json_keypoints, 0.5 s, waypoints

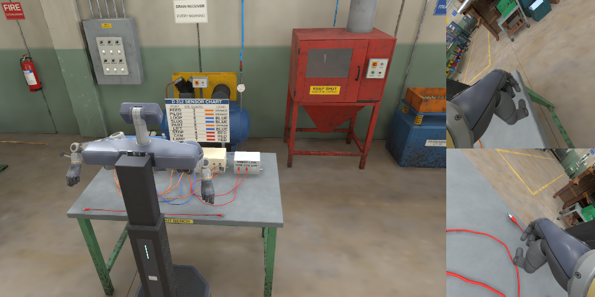R 202 -273 46, 4 1 -100, -95 -31 -4, 8, tips 17 30 106, 18 64 107, 6 43 74, -10 41 65, -22 39 60. L 254 625 78, 0 3 -100, 100 3 0, 9, tips 17 -30 106, 18 -64 108, 6 -44 74, -10 -40 66, -22 -39 60. Base. Camera -1162 -549 1232, 85 12 -51, 12 -99 -3
{"right": {"points": [197.3, -275.1, 166.0, 215.1, -269.1, 46.6, 188.4, -277.9, 45.5], "thumb": [17.0, 30.5, 105.9], "index": [17.7, 63.8, 107.4], "middle": [6.0, 43.4, 74.0], "ring": [-10.2, 40.7, 65.5], "little": [-21.5, 38.8, 59.7]}, "left": {"points": [254.6, 622.1, 198.1, 268.8, 625.9, 78.1, 239.5, 625.1, 78.2], "thumb": [17.3, -29.8, 106.1], "index": [17.7, -64.5, 107.5], "middle": [6.2, -43.7, 73.7], "ring": [-9.9, -40.4, 66.2], "little": [-21.5, -38.7, 60.0]}, "base": [0.0, 0.0, 0.000]}

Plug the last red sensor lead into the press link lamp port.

{"right": {"points": [128.9, -314.2, 143.4, 143.7, -316.9, 23.5, 115.5, -317.7, 23.4], "thumb": [16.3, 30.4, 106.1], "index": [17.3, 63.3, 107.2], "middle": [5.7, 43.8, 73.8], "ring": [-10.2, 40.6, 65.4], "little": [-20.9, 38.9, 59.1]}, "left": {"points": [254.6, 622.1, 198.1, 268.9, 625.8, 78.1, 239.5, 625.1, 78.2], "thumb": [17.2, -29.7, 106.1], "index": [17.7, -64.4, 107.5], "middle": [6.2, -43.8, 73.1], "ring": [-10.0, -40.5, 66.2], "little": [-21.3, -38.6, 60.1]}}
